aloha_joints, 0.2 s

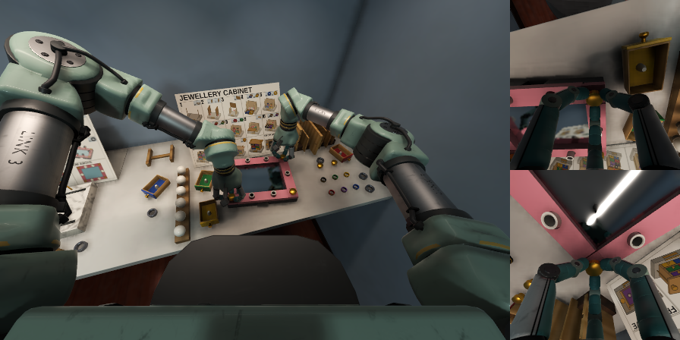R joints 80 17 -84 62 -134 107 162, 616 -120 858, 0 -1 -100, 88 48 0, 20, tips 0 -19 146, 15 9 146, -15 8 146. L joints 109 18 -130 115 -103 60 -163, 418 84 858, 0 -1 -100, -54 84 -1, 20, tips 0 17 147, 17 -9 146, -16 -10 146. Torso joints 349. Base. Head 0 50. Camera 105 0 1379, 64 0 -77, 0 -100 0
[1.894, 0.306, -2.277, 2.012, -1.803, 1.046, -2.846, 0.14, 0.000, 0.017, 0.147, 0.017, -0.009, 0.146, -0.016, -0.010, 0.146, 1.394, 0.293, -1.472, 1.082, -2.339, 1.860, 2.833, 0.14, 0.000, -0.019, 0.146, 0.015, 0.009, 0.146, -0.015, 0.008, 0.146, 0.349, 0.000, 0.000, 0.000, -0.001, 0.873]

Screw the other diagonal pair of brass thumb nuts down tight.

[1.898, 0.306, -2.278, 2.011, -1.795, 1.045, -2.816, 0.14, 0.000, 0.018, 0.147, 0.018, -0.009, 0.146, -0.017, -0.010, 0.146, 1.398, 0.296, -1.476, 1.085, -2.334, 1.860, 2.808, 0.13, 0.000, -0.020, 0.146, 0.016, 0.009, 0.146, -0.016, 0.008, 0.146, 0.349, 0.000, 0.000, 0.000, -0.004, 0.872]
